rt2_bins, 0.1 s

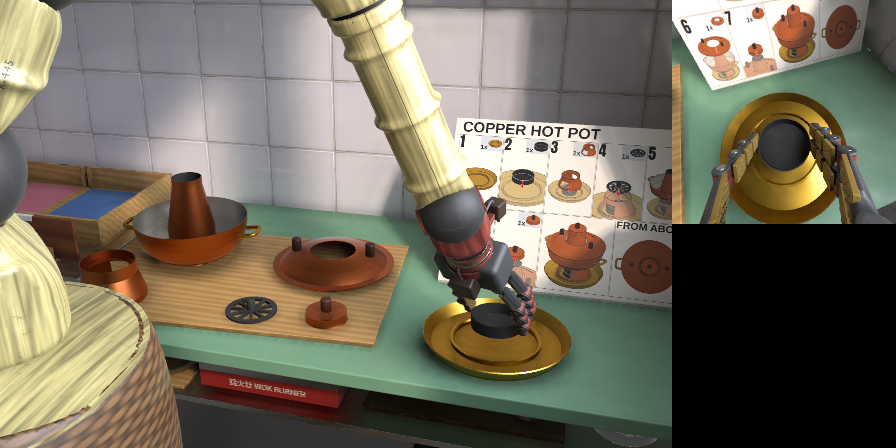R 508 -485 846, 58 -18 -79, -30 -95 0, 78. Camera -525 -562 1419, 88 28 -39, 29 -96 -3

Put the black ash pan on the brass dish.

0 130 128 125 128 128 128 120
